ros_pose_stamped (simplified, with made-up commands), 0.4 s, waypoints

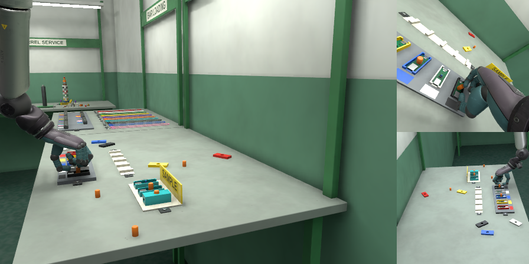R 366 190 23, 6 3 -100, 91 42 7, 6, tips 17 31 106, 19 61 103, 6 44 74, -10 40 66, -21 39 59. Base. Camera 759 -671 302, -5 98 -19, 100 5 -1
pose: {position: {x: 0.3663, y: 0.1899, z: 0.0227}, orientation: {x: 0.539, y: 0.842, z: 0.030, w: 0.019}}
gripper: {position: 0.0065}
thumb: {thumb_x: 0.0174, thumb_y: 0.0309, thumb_z: 0.1061}
index: {index_x: 0.0186, index_y: 0.0612, index_z: 0.1031}
middle: {middle_x: 0.0065, middle_y: 0.0435, middle_z: 0.0737}
ring: {ring_x: -0.0097, ring_y: 0.0402, ring_z: 0.0657}
little: {little_x: -0.0213, little_y: 0.0392, little_z: 0.0590}
base: {forward: 0.0000, left: 0.0000, turn_left: 0.000}

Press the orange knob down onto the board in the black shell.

pose: {position: {x: 0.3611, y: 0.1880, z: 0.0298}, orientation: {x: 0.538, y: 0.843, z: 0.020, w: 0.014}}
gripper: {position: 0.0091}
thumb: {thumb_x: 0.0174, thumb_y: 0.0306, thumb_z: 0.1060}
index: {index_x: 0.0166, index_y: 0.0656, index_z: 0.1127}
middle: {middle_x: 0.0065, middle_y: 0.0436, middle_z: 0.0739}
ring: {ring_x: -0.0097, ring_y: 0.0402, ring_z: 0.0658}
little: {little_x: -0.0211, little_y: 0.0393, little_z: 0.0591}
base: {forward: -0.0001, left: 0.0000, turn_left: 0.000}
